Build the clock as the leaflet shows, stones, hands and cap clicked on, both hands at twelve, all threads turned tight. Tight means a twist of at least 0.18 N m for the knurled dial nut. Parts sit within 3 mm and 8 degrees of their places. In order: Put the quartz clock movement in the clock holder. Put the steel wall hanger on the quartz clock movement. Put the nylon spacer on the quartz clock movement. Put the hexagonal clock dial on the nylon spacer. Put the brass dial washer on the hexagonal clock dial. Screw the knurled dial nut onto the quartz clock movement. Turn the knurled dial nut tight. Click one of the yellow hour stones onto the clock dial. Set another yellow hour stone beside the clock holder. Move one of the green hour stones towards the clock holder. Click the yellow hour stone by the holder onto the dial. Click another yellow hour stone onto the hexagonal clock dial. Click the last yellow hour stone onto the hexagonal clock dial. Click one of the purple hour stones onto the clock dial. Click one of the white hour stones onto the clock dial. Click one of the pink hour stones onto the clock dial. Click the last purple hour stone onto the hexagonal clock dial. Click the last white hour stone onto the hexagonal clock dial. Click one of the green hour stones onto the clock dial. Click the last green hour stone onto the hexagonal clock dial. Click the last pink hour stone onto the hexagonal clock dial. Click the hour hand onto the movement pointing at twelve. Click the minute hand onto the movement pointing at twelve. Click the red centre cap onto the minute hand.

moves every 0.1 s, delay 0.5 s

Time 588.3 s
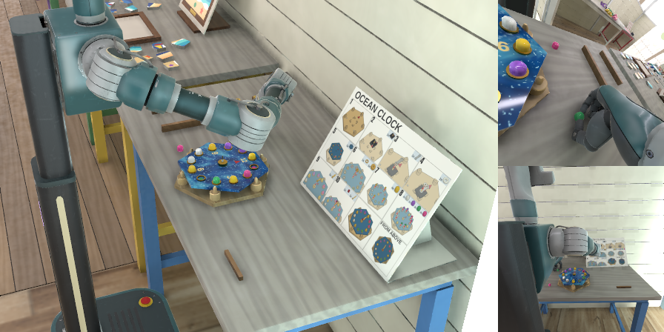C533 R493761689500600500411500546005t518531606i519559608m507543572r490541564l479539558e497702603

R496465494500498500500m500500497r500501497l500500498
R492459486500495500500
R486468471500491500500
R480481458500487501500t500508496m500501498r500501498l500501499e500489466
R477491450500485501500
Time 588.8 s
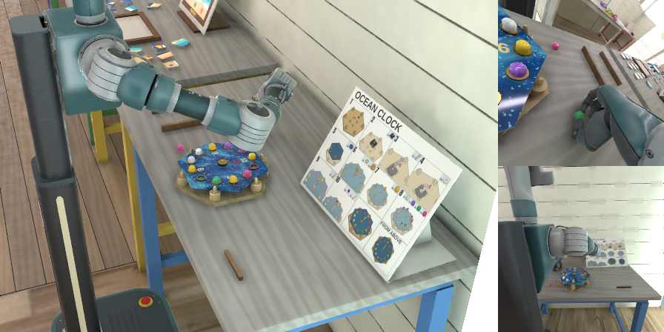C533 R493759688500600500411500546004t518532607i518560608m507543567r490540560l479540554e498700602

R477492449499485500500
R476492450499485500500
R476492450499484501500m500501499r499501500l500501499
R476492450499484501500
R476493449499485501500
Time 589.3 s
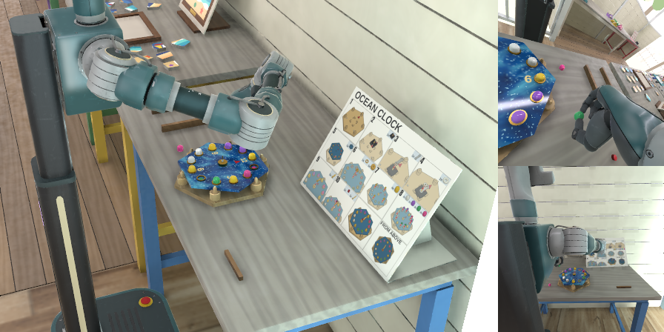C533 R487745675500600501406500533005t518532607i518559608m507544564r490542557l479540552e499694588

R476493449500485500500e484489461
R476493449500484501500e483486462
R476492450499484501500e481487463
R477496452499485501500
R483512465499489500500
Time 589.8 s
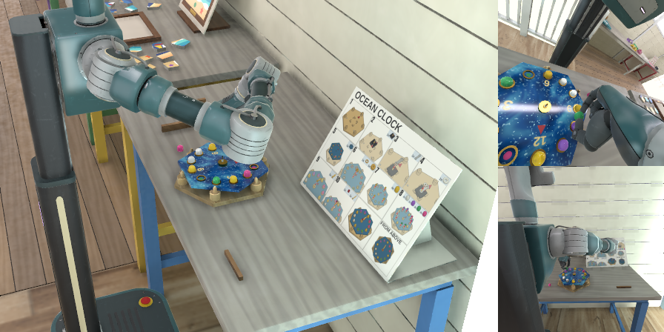C533 R477740649501600500400501508005t518532607i518559608m507545562r490543556l478542551e493691569

R490529479499494500500
R496531492
R498523498
R498511501
R498504501500499500500
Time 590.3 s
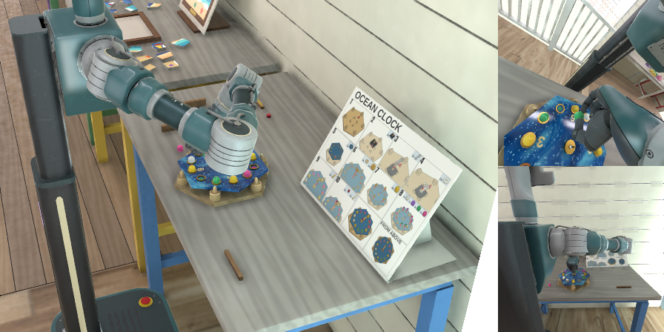C533 R466738624500600501402500482005t518532607i518559608m507545562r490543556l478542551e484686552

hold
hold
hold
hold
hold
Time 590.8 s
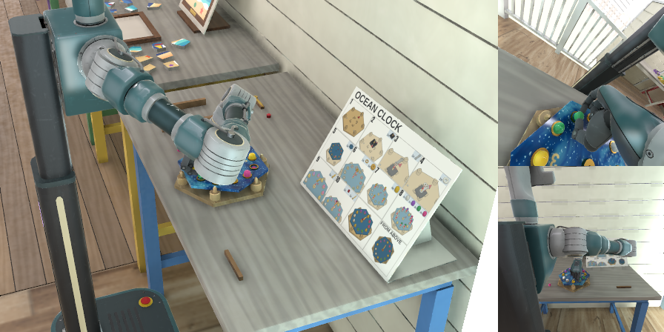C533 R464749621500600500402500479005t518532607i518559608m507545562r490543556l478542551e482690551

R499500500
R499501500
R498503500
R498505500
R499507500
R499507500
R499508501
R499511500t499507496
R499510500
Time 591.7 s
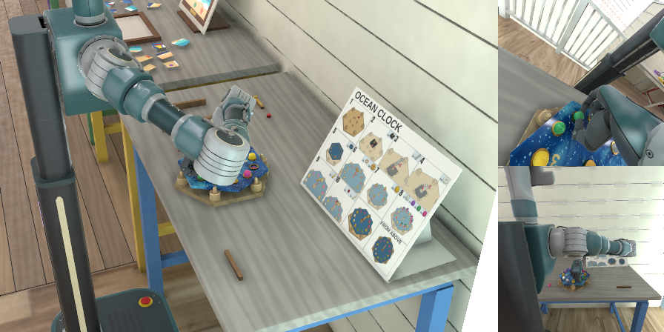C533 R464750621500600500402500478005t518532607i518559608m507545562r490543556l478542551e482690551

Rt500508497i502489496
R498502500
R498497500
R498496500
hold
